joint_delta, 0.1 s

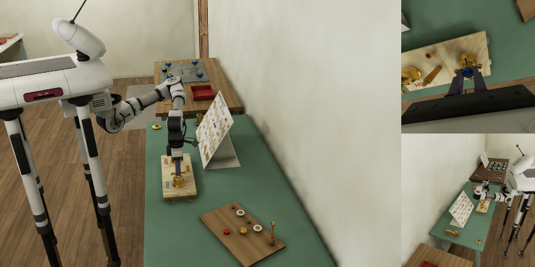R joints -12 103 86 131 78 84 82, 449 -290 133, 0 0 -100, -35 -94 0, 22. Torso joints 673. Base. Camera -46 -1555 1027, 39 79 -47, 89 -45 -3

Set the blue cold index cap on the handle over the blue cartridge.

R500500501500501500500513 B500500500
